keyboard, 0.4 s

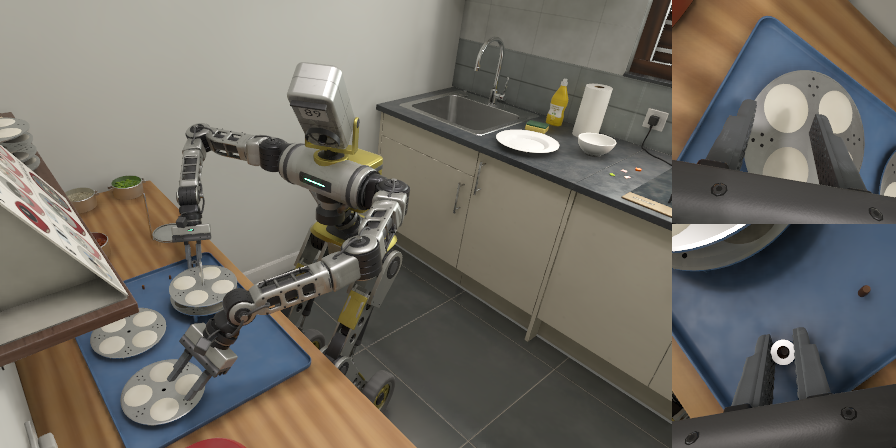R -401 907 1224, 10 87 -49, -98 0 -21, 17. L -294 839 710, -57 75 -34, -75 -31 58, 46. Base. Camera 931, 2 52 85, 100 -3 0

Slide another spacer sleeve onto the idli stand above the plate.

R> r17 s1 x7
